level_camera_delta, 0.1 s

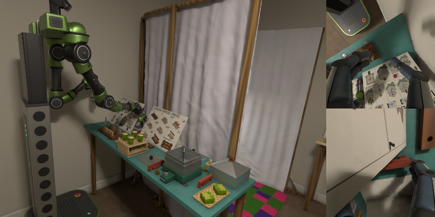R -150 599 1639, 5 100 -2, -82 3 -57, 118, tips 0 -65 146, 12 68 147, -12 74 147. L -595 364 1704, 4 100 4, -12 -3 99, 46, tips 0 32 145, 12 -31 146, -12 -31 146. Base. Camera 1436, 1 23 97, 100 -6 0

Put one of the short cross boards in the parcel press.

R499470499500500500485t500511502i500484503m500500500 L500500500500500500501t500501500i500500500m500500500 B500500500
